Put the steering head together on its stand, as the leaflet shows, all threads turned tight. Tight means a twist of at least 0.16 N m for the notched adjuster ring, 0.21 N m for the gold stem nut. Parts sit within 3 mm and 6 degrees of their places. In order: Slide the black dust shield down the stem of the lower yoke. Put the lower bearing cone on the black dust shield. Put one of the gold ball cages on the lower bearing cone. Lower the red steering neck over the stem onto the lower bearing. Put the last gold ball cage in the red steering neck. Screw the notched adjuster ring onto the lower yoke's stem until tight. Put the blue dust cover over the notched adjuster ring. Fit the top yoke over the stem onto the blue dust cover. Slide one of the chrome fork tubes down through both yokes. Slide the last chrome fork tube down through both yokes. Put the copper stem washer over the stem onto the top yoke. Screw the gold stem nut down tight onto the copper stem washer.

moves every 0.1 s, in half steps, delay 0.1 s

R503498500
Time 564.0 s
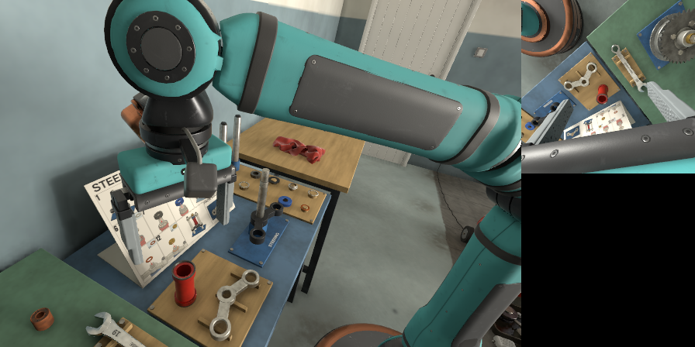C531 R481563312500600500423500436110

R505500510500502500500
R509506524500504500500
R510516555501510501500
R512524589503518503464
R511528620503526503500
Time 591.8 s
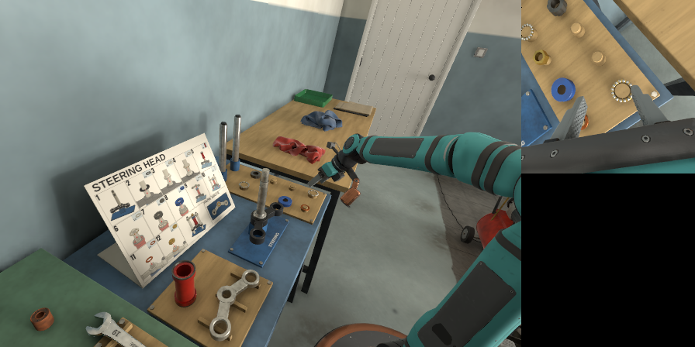C531 R571639470460586533576511564066

hold
hold
hold
hold
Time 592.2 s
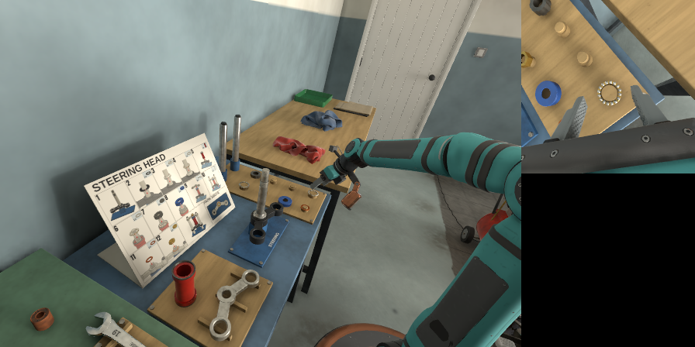C531 R574643472462586534578510562066

R496510499
R490522499
R486538501
R483546504
R488546505
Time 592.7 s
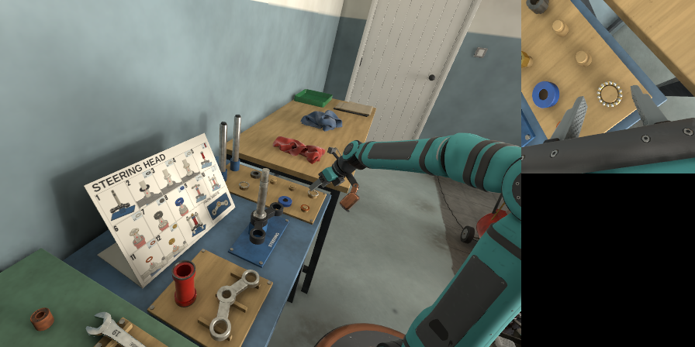C531 R573646472462586534578510562066

R490538505
R495526503
R496518502
hold
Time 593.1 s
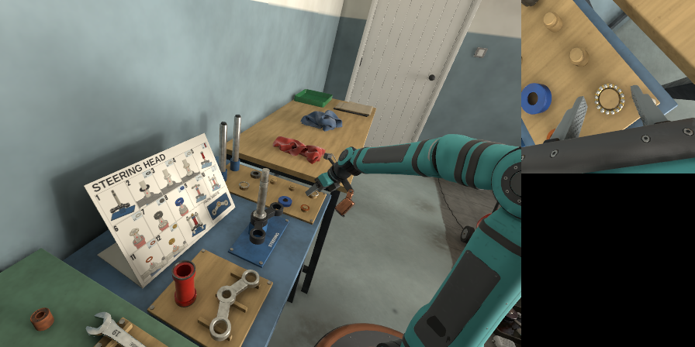C531 R571652474462586534578510562066

hold
hold
R500498497500500500460
R500498497500500500460
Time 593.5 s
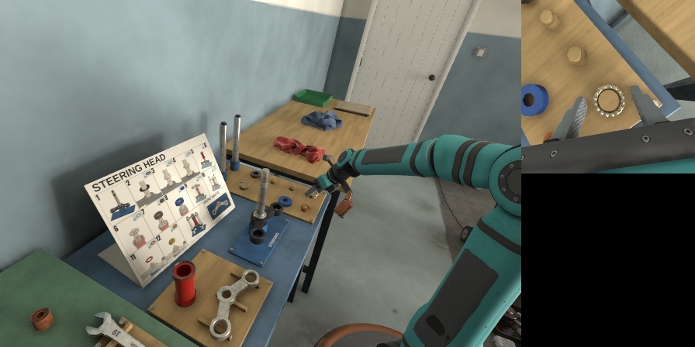C531 R571654474462586534578510562066

R500498497500500500460
R501496499500500500460
R501496499500500500490
R500496500500500500490
R499498499500500500490
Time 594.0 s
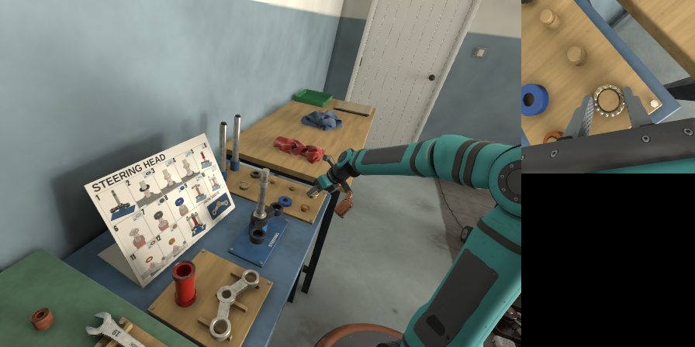C531 R571654474462586534578510562044

hold
R500498497
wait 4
R500480497
R500462494
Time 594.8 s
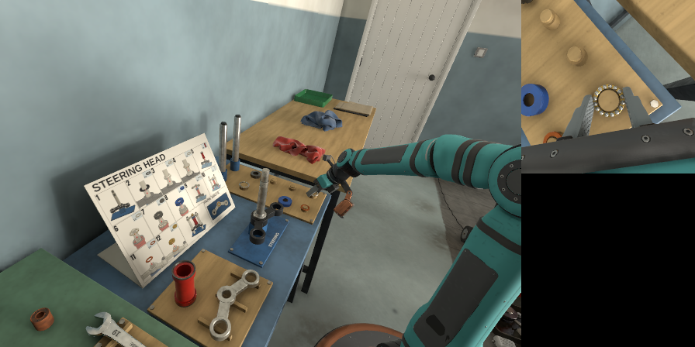C531 R571654474462586534578510562044

R491430476
R482408454501496501500
R470394431501494501500
R459392413501488501500
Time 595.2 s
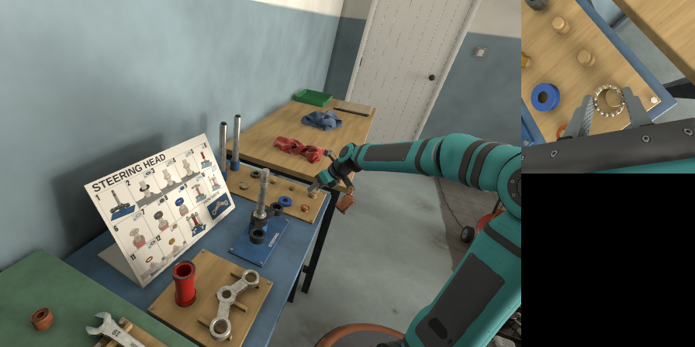C531 R570646471462586534578510562044

R450394405500484500500
R443398401500480500500
R436400400500476500500
R432404402499472501500
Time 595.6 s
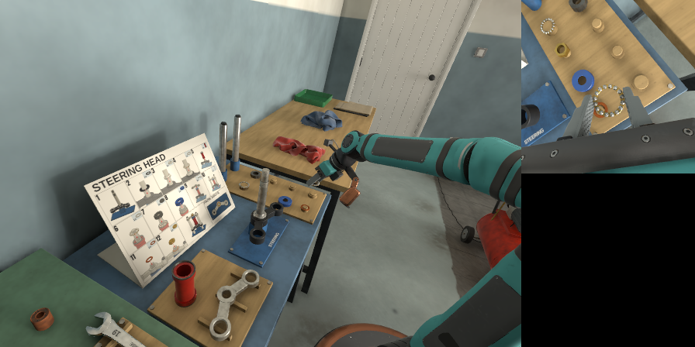C531 R563629458460586531573510567044

R426406402499466501500
R421408406499464501500
R417410407500462500500
R411412410500462500500
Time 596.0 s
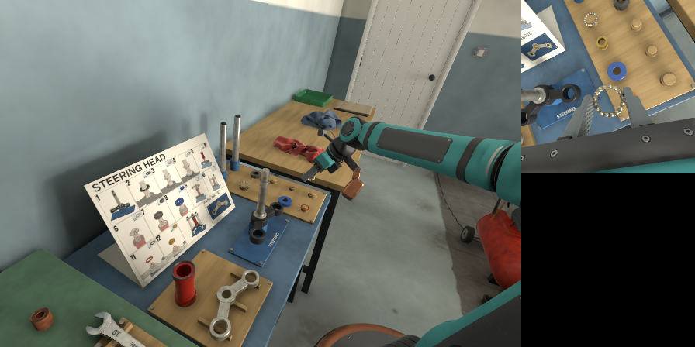C531 R552615443455586524562510578044

R407414412499464501500
R401416415499466501500
R396420418499470501500
R392424423500474503500
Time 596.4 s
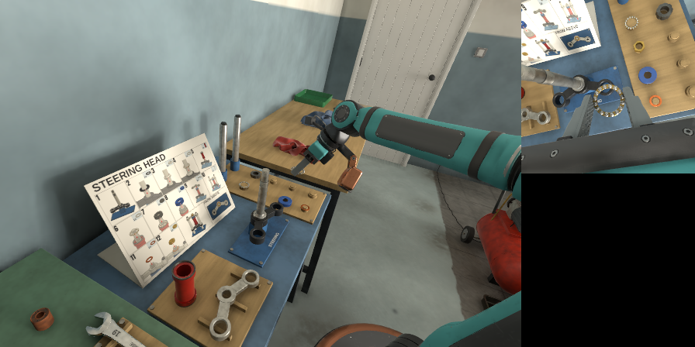C531 R538602429452586515546510588044

R388436430500480503500
R390450437500484503500
R409474454
R436496470499492501500
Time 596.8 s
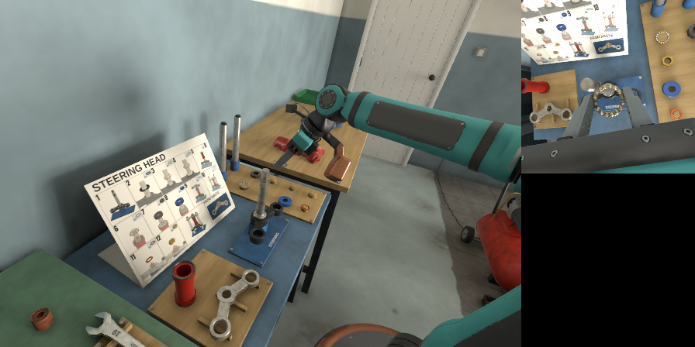C531 R519590416450586509534510593044

R464506484
hold
hold
R500500497
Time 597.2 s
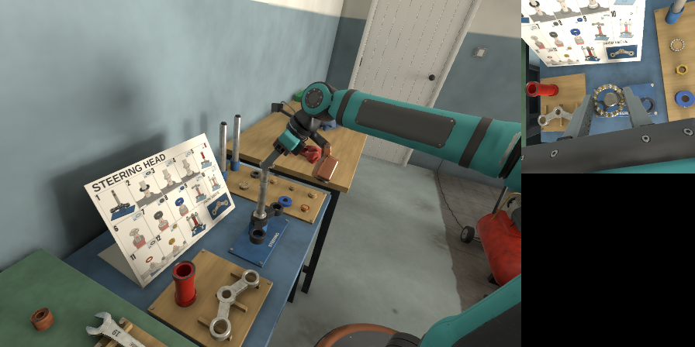C531 R513591414449586508532510594044

hold
hold
R501508499
R501522499
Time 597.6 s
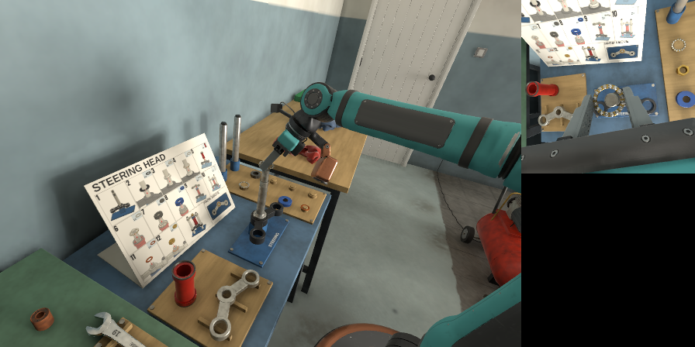C531 R512591414449586507532511594044

R501546499
R501566499
R503582500
R503590500
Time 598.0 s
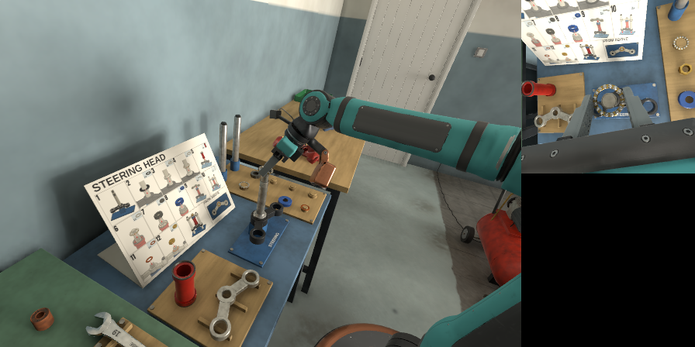C531 R512597414449586507532511594044

R503594497
R501594499
R501596499
R501596499
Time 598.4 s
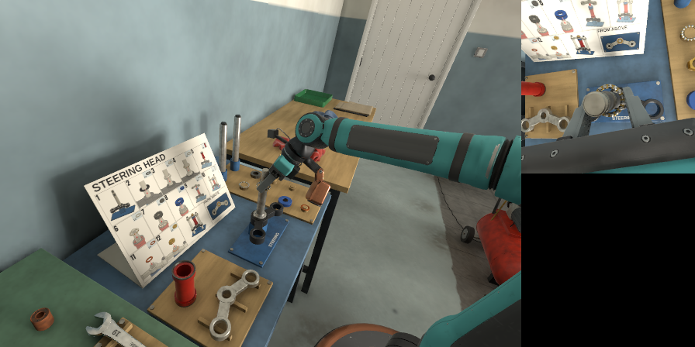C531 R512614414449586507532511594044

R501592499
R501586499
R503570500
R503552500
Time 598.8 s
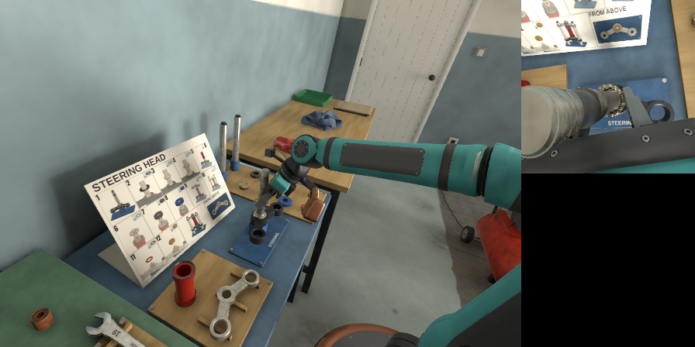C531 R512627414449586507532511594044

R504536498
R501522499
R501512499
hold
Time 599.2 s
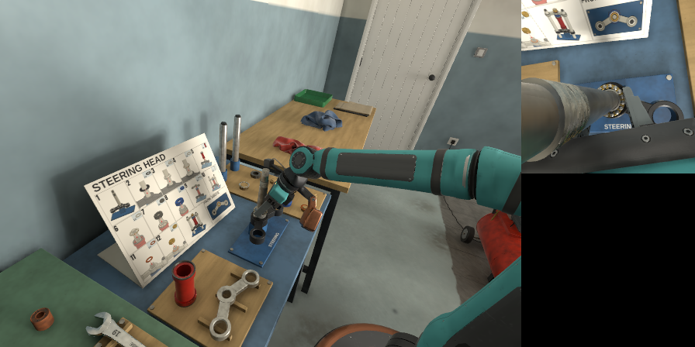C531 R513634414449586507532511594044

R501502499
hold
hold
hold
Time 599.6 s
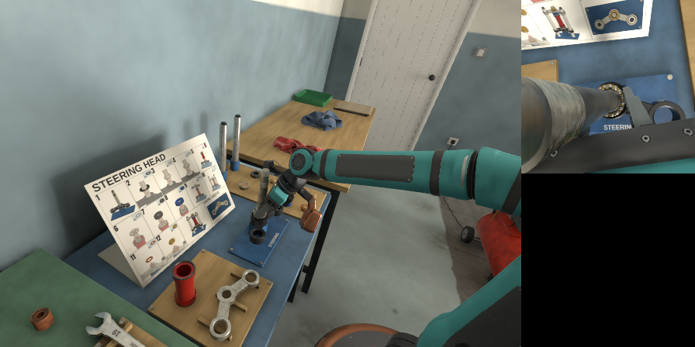C531 R513635414449586507532511594044

R501498499500500500517
hold
hold
hold
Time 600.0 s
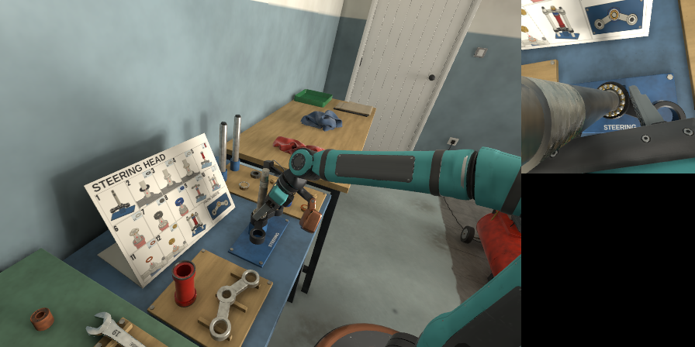C531 R513635414449586507532511594061

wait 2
R511484496
R522470490
R539444474
R552424453503496500515
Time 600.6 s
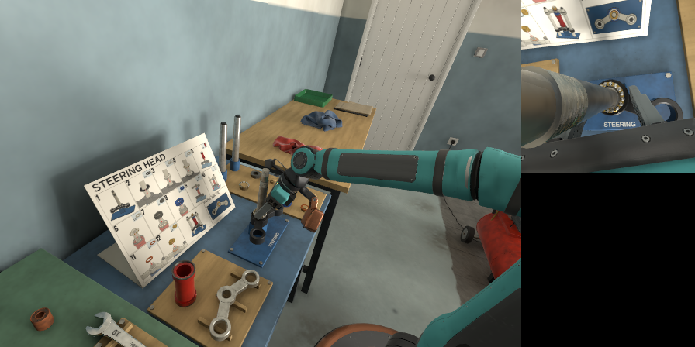C531 R515632413449586507532511594061

R545416422503492500500
R526420398504488501500
R497436380504484501500
R472450371506478502500
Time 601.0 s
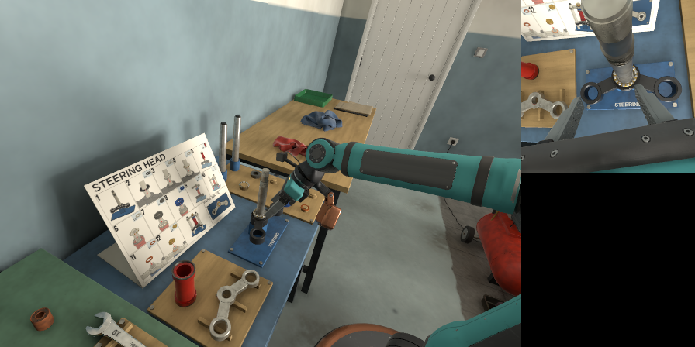C531 R520621401449586507528509596076

R450464370504472504500
R434474372506468505500
R416482378506464505500
R407488382506462505500
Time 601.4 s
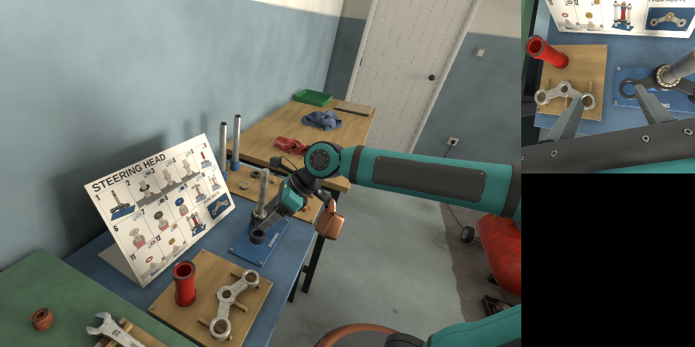C531 R513615382447585502514506599076

R396496392506462505500
R388502398507464507500
R381508408505468507500
R377514415505472507500
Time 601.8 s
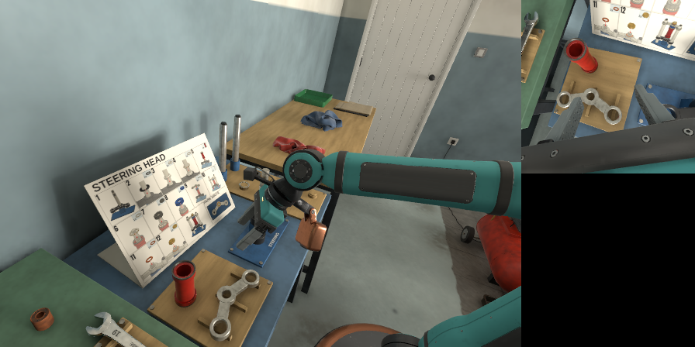C531 R497615365445584495494502600076

R375524427503476505500
R380534436502482504500
R404540455500488503500
R432538472500492503500
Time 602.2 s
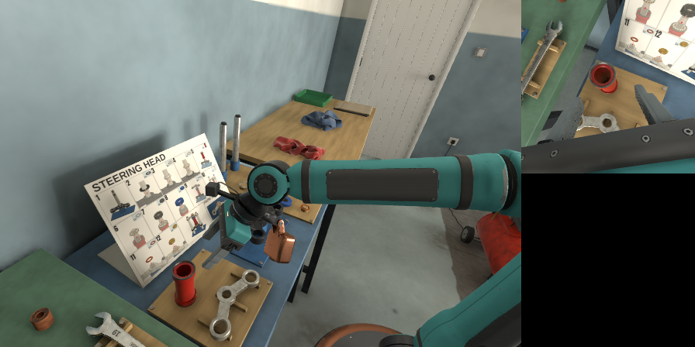C531 R478619353444582490482500598076

R462526485
hold
hold
hold
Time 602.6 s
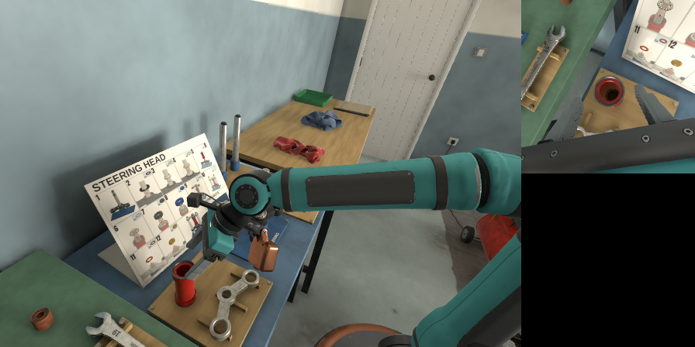C531 R471623351444582489480499598076

hold
hold
R496510499
R491520498
R484536497
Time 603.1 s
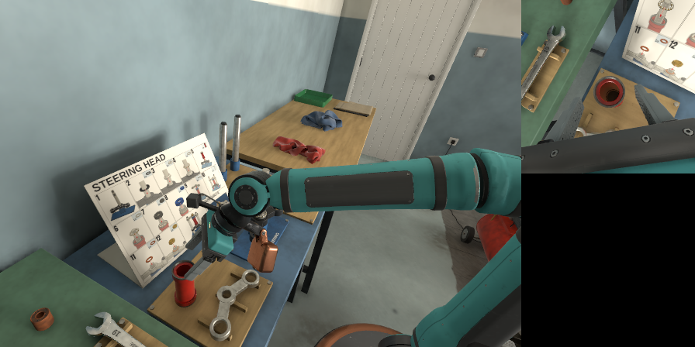C531 R471624351444582489480500598076

R483546495
R484544497
R489536498
R493526499
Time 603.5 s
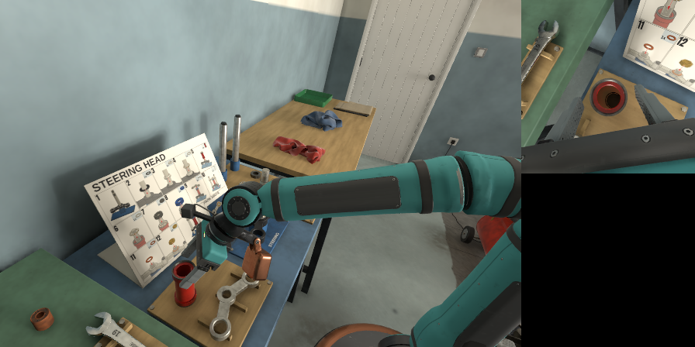C531 R468631350444582489480499598076

R496518499
hold
hold
hold
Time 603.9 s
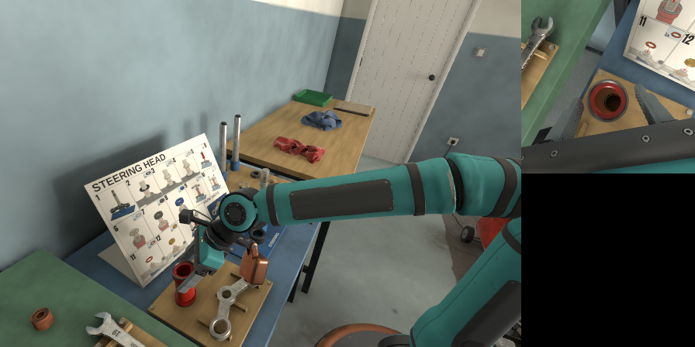C531 R467634350444582489480500598076

R503498500500500500460
R503498500500500500460
R503498500500500500460
R503498500500500500490
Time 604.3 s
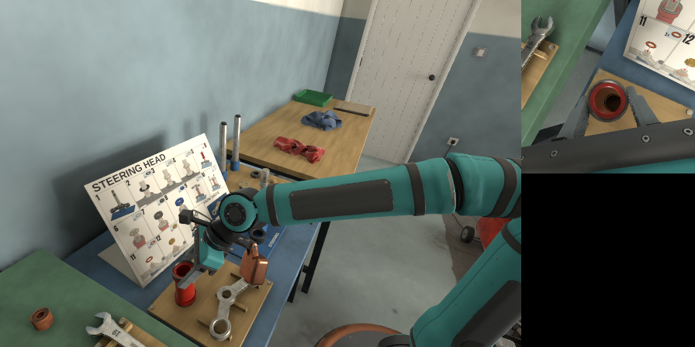C531 R467634350444582489480500598054

R503498500500500500490
R503498500500500500490
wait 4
R503482500
R506460500
R516424506
R531394514500502503500
R548374527500506503500
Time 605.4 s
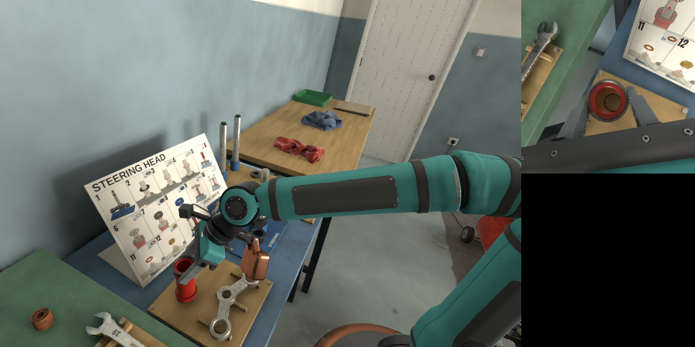C531 R468628350444582489480500598054

R563370537500510503500
R574372549500514500500
R580380560500518500500
R582388567500522500500
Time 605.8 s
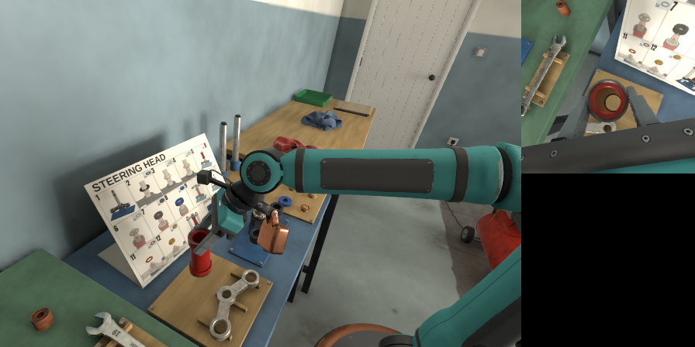C531 R479607358444582492486500599054

R584394574500528503500
R583396581500530503500
R580400587501534501500
R578404593501534501500
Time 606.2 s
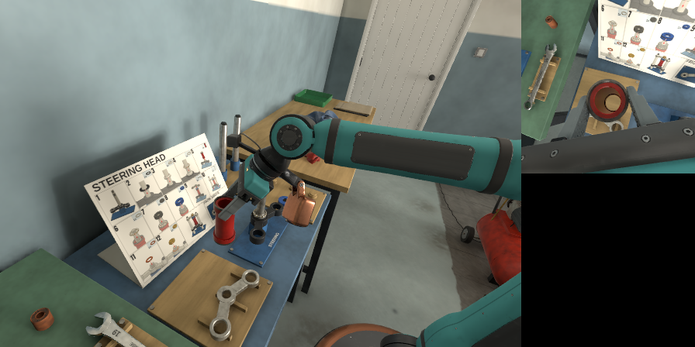C531 R491591370443582501501500600054

R575408599500534500500
R571410603500532500500
R569414609500530500500
R562420614501526501500
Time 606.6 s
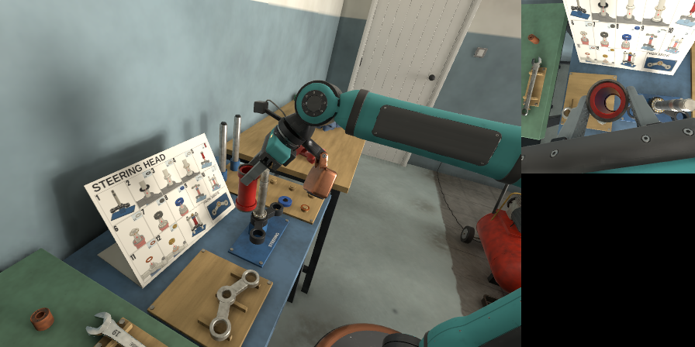C531 R501579384444582509516500599054

R558424618501524501500
R551436623501520501500
R544452622501514501500
R531476597501510501500
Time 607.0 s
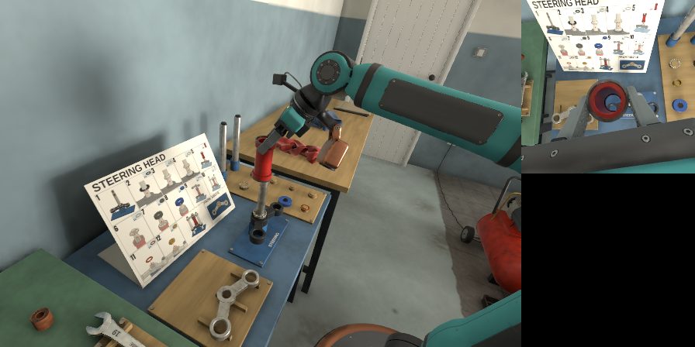C531 R510568402446582516528500596054

R520498568
R511508536
R507506517500502500500
R503500505
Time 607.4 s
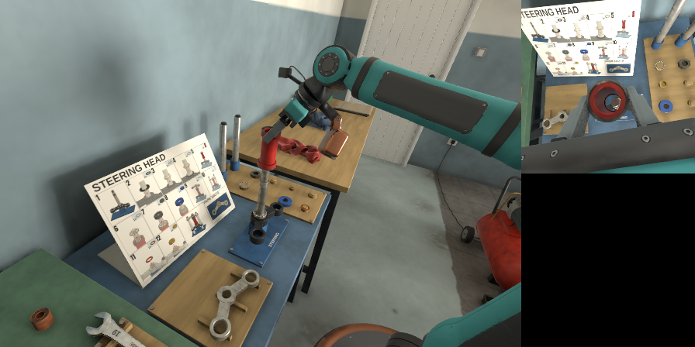C531 R513568413446582518531500595054

hold
hold
hold
R501506499500500503500
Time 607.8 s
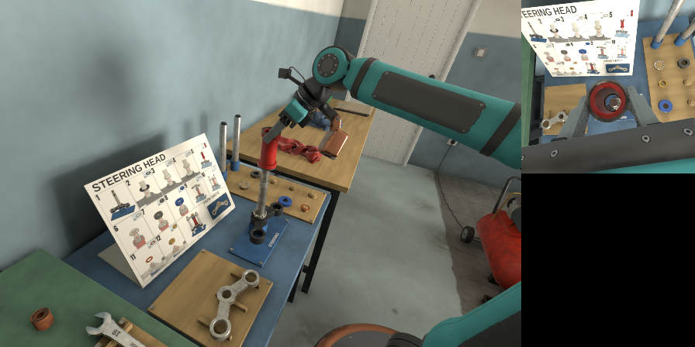C531 R513568414446582518532500595054

R501518499
R501542499
R501564499
R503580497
